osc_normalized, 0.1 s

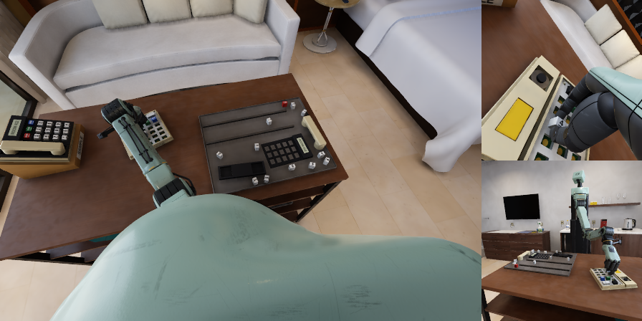R 764 189 840, -3 -16 -99, 98 17 -5, 5, tips 19 38 148, 22 70 150, 8 54 76, -13 52 67. Base. Head -20 60. Camera 91 -23 1568, 46 -17 -87, -35 -94 0

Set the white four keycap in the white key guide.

[0.001, -0.001, 0.007, 0.000, 0.000, 0.000, 0.90, 0.002, -0.010, 0.004, 0.001, 0.012, -0.002, 0.000, 0.000, 0.000, 0.000, 0.000, 0.000, 0.000, 0.000, 0.000, 0.000, 0.000]
